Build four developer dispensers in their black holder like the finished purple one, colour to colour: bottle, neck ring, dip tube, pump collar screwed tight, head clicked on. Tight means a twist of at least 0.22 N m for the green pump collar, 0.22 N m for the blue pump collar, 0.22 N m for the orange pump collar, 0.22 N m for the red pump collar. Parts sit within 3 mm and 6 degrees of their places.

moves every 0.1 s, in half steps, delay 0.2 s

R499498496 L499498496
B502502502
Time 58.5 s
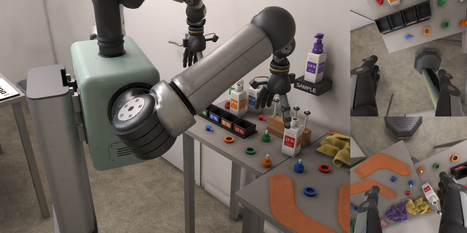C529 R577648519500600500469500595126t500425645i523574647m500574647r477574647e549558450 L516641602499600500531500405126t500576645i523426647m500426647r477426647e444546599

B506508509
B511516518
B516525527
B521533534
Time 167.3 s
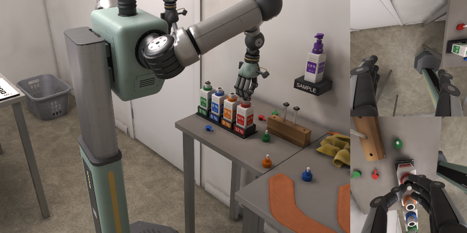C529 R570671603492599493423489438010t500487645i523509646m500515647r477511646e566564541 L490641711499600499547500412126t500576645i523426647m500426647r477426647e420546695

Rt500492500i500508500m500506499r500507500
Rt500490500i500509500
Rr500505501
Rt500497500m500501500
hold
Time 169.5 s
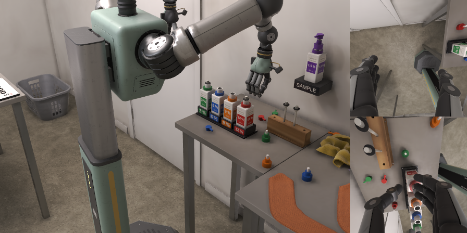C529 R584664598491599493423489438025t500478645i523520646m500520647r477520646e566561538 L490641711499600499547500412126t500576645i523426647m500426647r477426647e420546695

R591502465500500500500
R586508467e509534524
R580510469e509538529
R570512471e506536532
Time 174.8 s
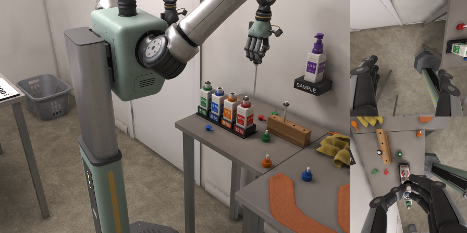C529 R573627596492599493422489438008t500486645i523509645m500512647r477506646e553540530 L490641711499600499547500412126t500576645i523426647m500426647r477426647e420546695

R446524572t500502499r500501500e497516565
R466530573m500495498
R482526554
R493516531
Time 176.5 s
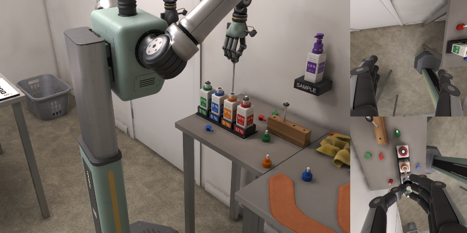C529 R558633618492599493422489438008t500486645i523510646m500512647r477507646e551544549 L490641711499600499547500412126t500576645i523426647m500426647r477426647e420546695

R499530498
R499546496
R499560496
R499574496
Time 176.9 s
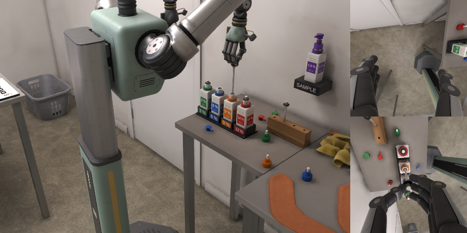C529 R558639618491599493422489438008t500486645i523510646m500512647r477507646e553546550 L490641712499600499547500412126t500576645i523426647m500426647r477426647e420546695

R499582498
R499584496e518544519
R497580497
R497558497
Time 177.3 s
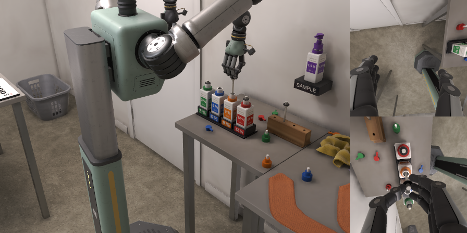C529 R558654618491599493422489438008t500486645i523510646m500512647r477507646e558555552 L490641711499600499547500412126t500576645i523426647m500426647r477426647e420546695

R499538496
R499526496
R499518498m500496499
R501508497t500501500m500499500
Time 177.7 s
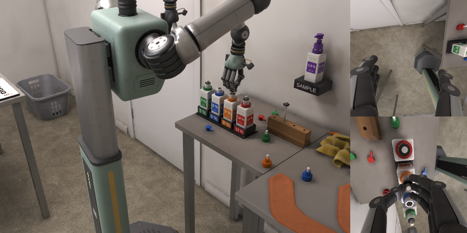C529 R557668618491599493422489438008t500486645i523510646m500512647r477507646e561562555 L490641712499600499547500412126t500576645i523426647m500426647r477426647e420546695

Rt500499500m500501500
R499500496i500501500r500501500
Rt500498500i500502500m500501500r500502500
Rm500501500
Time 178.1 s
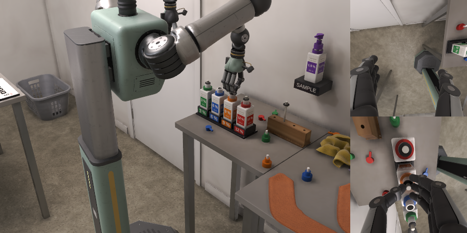C529 R558671618492599493422489438009t500486645i523510646m500513648r477507646e561564555 L490641711499600499547500412126t500576645i523426647m500426647r477426647e420546695

Rt500496500i500504500m500503500r500504500
Rt500491500i500507500m500507499r500509500
Rt500490500i500507500r500510501
Rt500494500
Rt500499501
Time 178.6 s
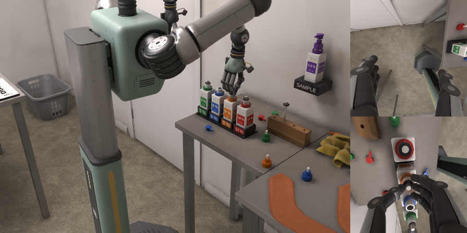C529 R558671618492599493422489438016t500482645i523514646m500516647r477512646e561564555 L490641712499600499547500412126t500576645i523426647m500426647r477426647e420546695

Rt500502500r500502500
Ri500501500
Rr500501500
hold
hold
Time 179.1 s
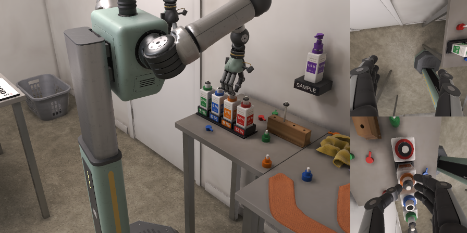C529 R558671618492599493422489438025t500478645i523520646m500520647r477519646e561564555 L490641712499600499547500412126t500576645i523426647m500426647r477426647e420546695

R500486496
R508472493
R536470482
R566474470
R584482461
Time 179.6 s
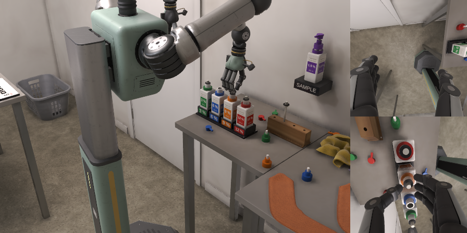C529 R559668617492599493423489438025t500478645i523520646m500520647r477520646e561563554 L490641712499600499547500412126t500576645i523426647m500426647r477426647e420546695

R594486460
R596492459e513514484
R597496458500500500500e515522488
R595504457e515530494
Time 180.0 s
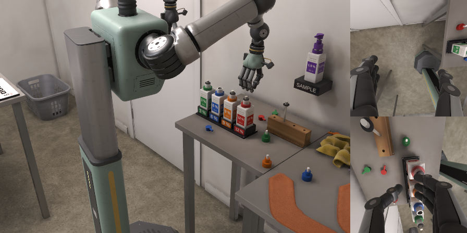C529 R578664609491599493422489438025t500478645i523520646m500520647r477520646e563561548 L490641711499600499547500412126t500576645i523426647m500426647r477426647e420546695

R595508457e514534503
R587512460
R580512463
R556508474
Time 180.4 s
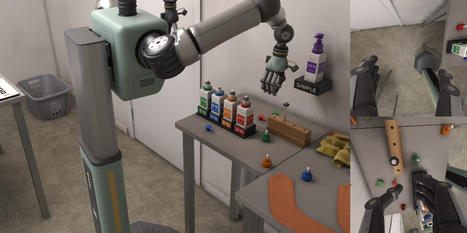C529 R599665600490599493423488438025t500478645i523520646m500520647r477520646e566566546 L490641712499600499547500412126t500576645i523426647m500426647r477426647e420546695

R535504484e503528520
R515500490e503520514
Re501510508
hold
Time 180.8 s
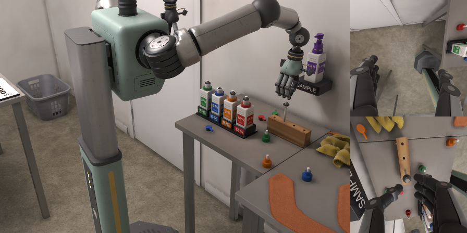C529 R611667596491599493423488438025t500478645i523520646m500520647r477520646e567571548 L490641712499600499547500412126t500576645i523426647m500426647r477426647e420546695

R499500496500500500500
hold
hold
R497506497t500502500i500499500m500498500r500499500
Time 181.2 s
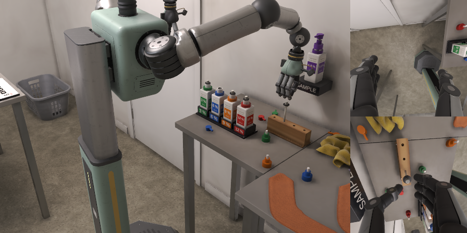C529 R611667596491599493423488438025t500478645i523520646m500520647r477520646e567572548 L490641711499600499547500412126t500576645i523426647m500426647r477426647e420546695

R497516497t500505500i500496500m500495500r500495500
R497528497m500495500
R499534496t500505500i500496500m500495500r500495500
R499530496t500505500i500496500m500495500r500495500
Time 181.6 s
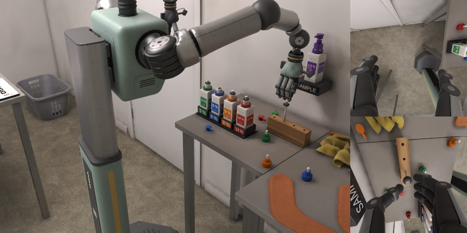C529 R611670596491599493423488438020t500480645i523518646m500518647r477517646e567573548 L490641712499600499547500412126t500576645i523426647m500426647r477426647e420546695

R499518496t500505500i500496500m500495500r500495500
R497508497t500505500i500496500m500495500r500496500
Ri500496500m500499500r500497500
Rt500502499i500501500m500497499r500500499
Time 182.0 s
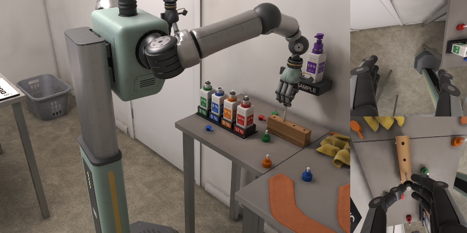C529 R611675596491599493423488438010t500486645i523513646m500513647r477512647e568577548 L490641712499600499547500412126t500576645i523426647m500426647r477426647e420546695

R499500496t500504498i500500499m500495498r500499499
R500492496t500507497i500498499m500493497r500497499
R499480496
R499458496m500493497
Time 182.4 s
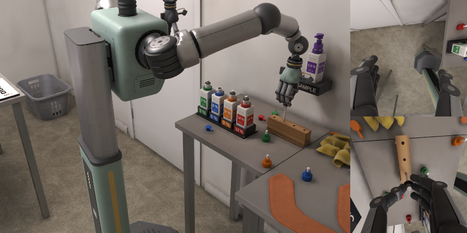C529 R611675596491599493423488438008t500487644i523512646m500513647r477510646e568577548 L490641711499600499547500412126t500576645i523426647m500426647r477426647e420546695

R497442497i500498500
R499432496m500492498r500499500
R499434496
R499448496
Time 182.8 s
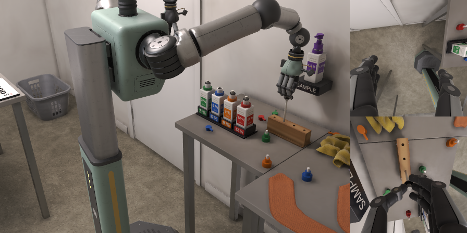C529 R611666596491599493423488438007t500488644i523509645m500513647r477507645e567572548 L490641711499600499547500412126t500576645i523426647m500426647r477426647e420546695

R497470497
R499486496t500506498m500491497r500499500
hold
hold
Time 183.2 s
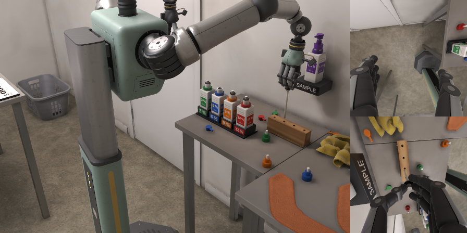C529 R611656596491599493423488438007t500488644i523509645m500513648r477507645e565567548 L490641712499600499547500412126t500576645i523426647m500426647r477426647e420546695

hold
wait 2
R496498495
hold
hold
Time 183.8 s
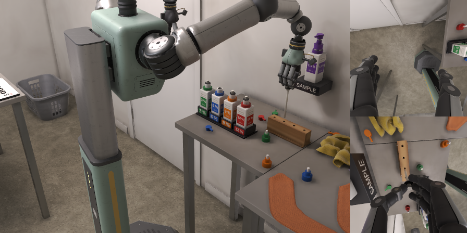C529 R611656596491599493423488438007t500489644i523509645m500513648r477506645e565566548 L490641712499600499547500412126t500576645i523426647m500426647r477426647e420546695

R499500496
hold
R493496498i500499500m500490497
R484488504
R469474514
R449460524
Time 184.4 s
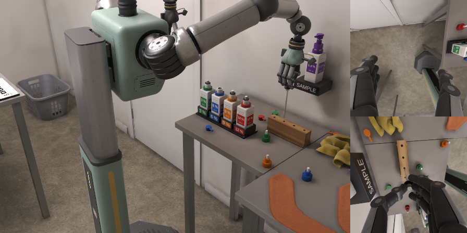C529 R610656596491599493423488438007t500488644i523508645m500513648r477506645e565566548 L490641712499600499547500412126t500576645i523426647m500426647r477426647e420546695

R435448531e478460510
R428442536e472452515
R424440538e467450519
R424442538499500503500e462452523
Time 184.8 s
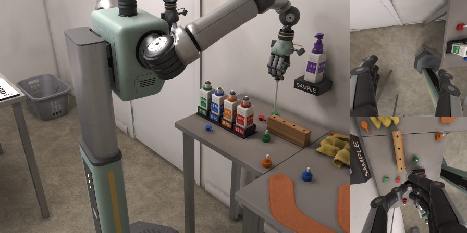C529 R599646603491599493423489438007t500488644i523508645m500513648r477506645e562560547 L490641711499600499547500412126t500576645i523426647m500426647r477426647e420546695

R423446538
R421454541e464468524
R417464545e463470527
R412474545e468480529
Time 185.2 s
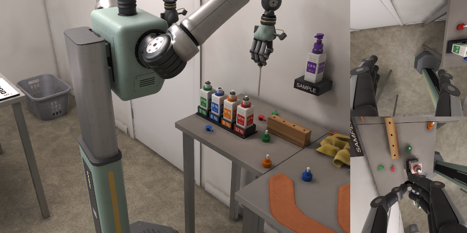C529 R582634612490599492423488438007t500488644i523508645m500513648r477506645e555549550 L490641712499600499547500412126t500576645i523426647m500426647r477426647e420546695

R410486545t500507498m500490496r500499500
R411496547
R415504546e474496538
R418514542499500503500t500506498e473498541
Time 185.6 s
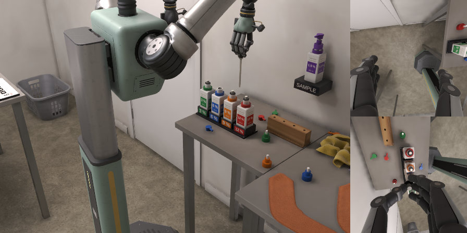C529 R563630623490599492423488438007t500488645i523508645m500513648r477506645e548544555 L490641712499600499547500412126t500576645i523426647m500426647r477426647e420546695

R435514531t500504498m500491496r500501500
R457514521t500503499i500501500m500492497
R478508509t500502499m500493497r500502500
Ri500502501
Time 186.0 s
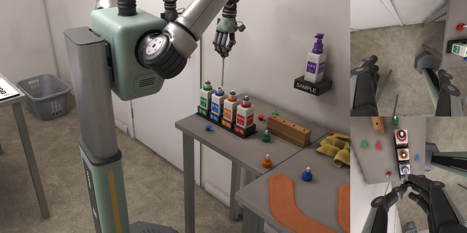C529 R547633632490599491423486438007t500488645i523508645m500513648r477505645e543544563 L490641712499600499547500412126t500576645i523426647m500426647r477426647e420546695

R499500496t500504498i500501500m500492497
Rt500507497i500499500m500491497r500499500
Rt500508497i500498499r500498500
R497504497503500497500t500508497
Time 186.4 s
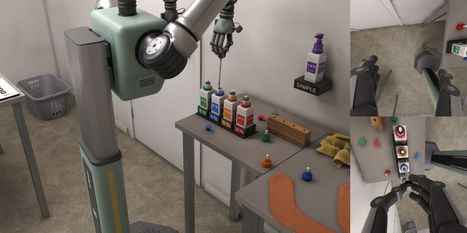C529 R546634633489599491423486438008t500487645i523509646m500513647r477507645e543545564 L490641711499600499547500412126t500576645i523426647m500426647r477426647e420546695

R494512496506500493500m500490496
R494518496506500493500
R498524494t500506498m500491496
R499534496t500505498m500491497
